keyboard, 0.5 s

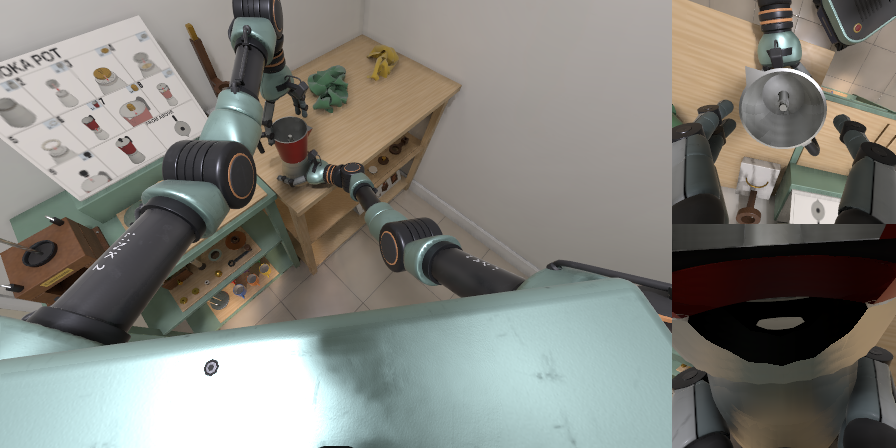R -157 625 545, -89 25 39, 40 0 92, 77, tips 0 -50 145, 12 43 147, -12 44 146. L -130 442 532, 3 100 -2, -54 0 -84, 111, tips 0 65 146, 12 -63 147, -12 -63 147. Base. Camera 1429, 0 88 47, 100 0 0

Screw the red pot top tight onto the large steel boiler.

R> x15 L> d1 s1 q62
